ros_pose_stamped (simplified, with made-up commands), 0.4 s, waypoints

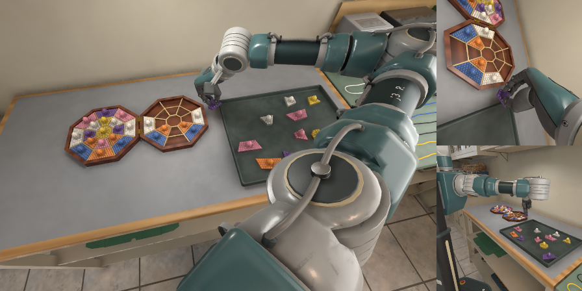R 441 -380 884, -8 -18 -98, 97 22 -12, 8, tips 14 35 124, 24 58 125, 6 57 125, -10 43 56, -22 42 51. Base. Head -46 57. Camera 100 -56 1344, 37 -39 -84, -72 -69 0
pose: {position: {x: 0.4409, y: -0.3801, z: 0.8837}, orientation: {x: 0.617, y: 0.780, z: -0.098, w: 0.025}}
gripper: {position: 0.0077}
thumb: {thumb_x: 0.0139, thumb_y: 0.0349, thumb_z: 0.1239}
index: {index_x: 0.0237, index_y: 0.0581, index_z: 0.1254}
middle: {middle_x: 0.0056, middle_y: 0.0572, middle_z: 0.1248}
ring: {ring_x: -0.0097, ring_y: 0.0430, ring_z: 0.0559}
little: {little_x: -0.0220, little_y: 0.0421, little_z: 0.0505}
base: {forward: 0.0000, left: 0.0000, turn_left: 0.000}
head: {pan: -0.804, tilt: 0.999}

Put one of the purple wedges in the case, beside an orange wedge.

pose: {position: {x: 0.4637, y: -0.3462, z: 0.8795}, orientation: {x: 0.734, y: 0.667, z: -0.118, w: 0.051}}
gripper: {position: 0.0000}
thumb: {thumb_x: 0.0169, thumb_y: 0.0499, thumb_z: 0.1189}
index: {index_x: 0.0217, index_y: 0.0478, index_z: 0.1216}
middle: {middle_x: 0.0054, middle_y: 0.0503, middle_z: 0.1216}
ring: {ring_x: -0.0098, ring_y: 0.0432, ring_z: 0.0558}
little: {little_x: -0.0213, little_y: 0.0413, little_z: 0.0512}
head: {pan: -0.803, tilt: 0.998}
